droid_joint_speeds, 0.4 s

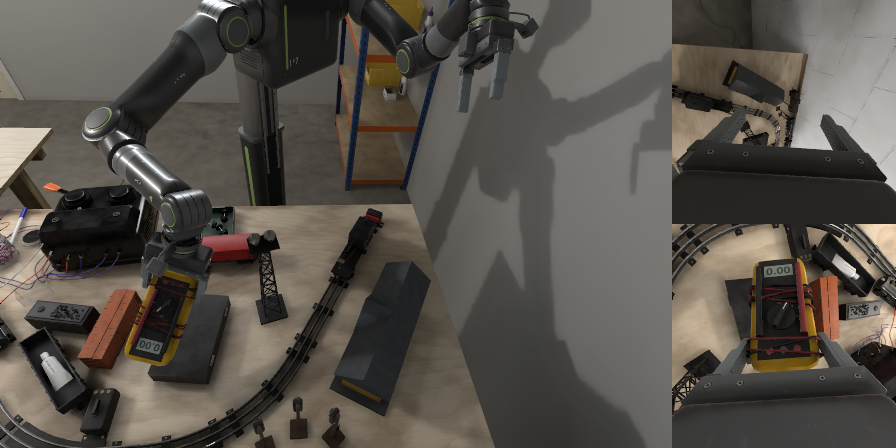R joints 1 67 88 47 -96 52, 372 -657 181, -12 -33 -94, -80 -53 29, 95. L joints 80 -8 66 27 -101 -95, 675 -109 517, 38 -52 -77, 56 -53 64, 110. Torso joints 876. Camera 862 -781 824, -41 56 -72, 76 64 6

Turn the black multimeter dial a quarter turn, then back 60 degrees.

[-0.44, -0.26, 0.29, -0.68, 0.64, 0.63, 0.22, 0.00, 0.00, -0.02, 0.00, 0.01, 0.00, 0.00, 0.000]
